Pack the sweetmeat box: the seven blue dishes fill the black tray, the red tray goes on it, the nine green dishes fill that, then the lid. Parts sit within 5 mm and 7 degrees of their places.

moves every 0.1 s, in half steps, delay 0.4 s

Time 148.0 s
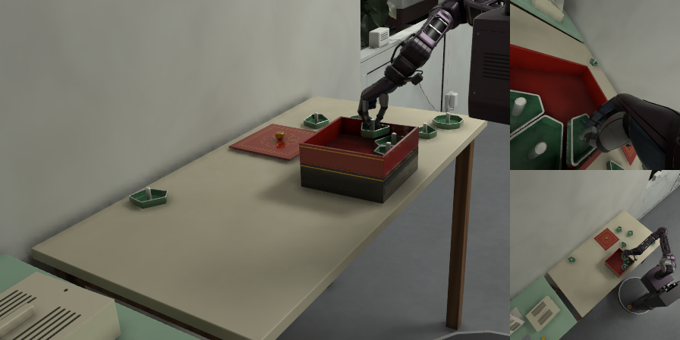C524 R565634630494600500400494502005t513530604i520547605m505548605r492535551l482534546e634572679

R500508497
hold
hold
R500500497
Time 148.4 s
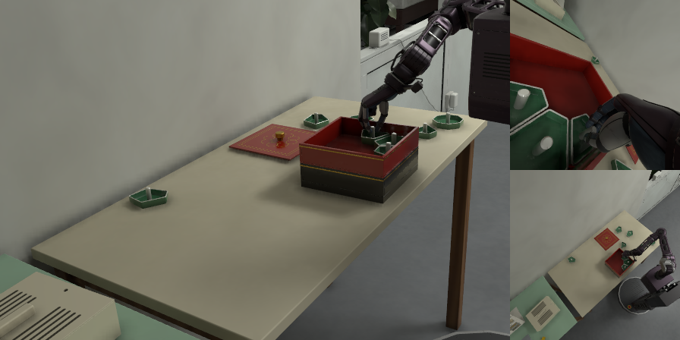C524 R565639631494600500400494502005t513530604i520547605m506548605r492535551l482534546e634574679

hold
hold
Rt501504499i499497499
Rt500501500i500499500m500499500
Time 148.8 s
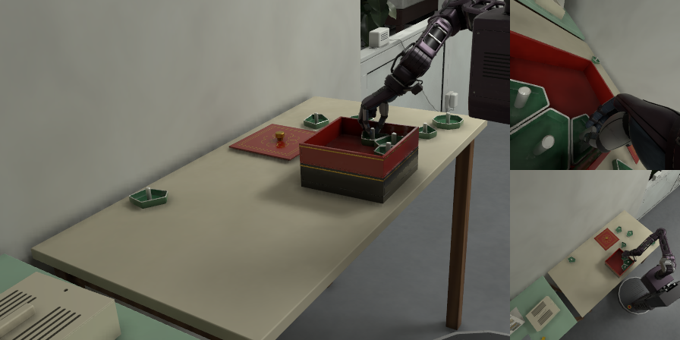C524 R565639631493600500400493502005t513530604i520547605m506548605r492535551l482534546e634575679

Rt500499500i500501500m500501500
Rt500497500i500503500m500503500
Rt500495500i500505500m500505500
Rt500494500i500507500m500507500r500500502l500500501
Rt500497500m500505500r500499503l501499502
Ri499503500m500502500r500498503l501499503
Rr500499503
R498490499
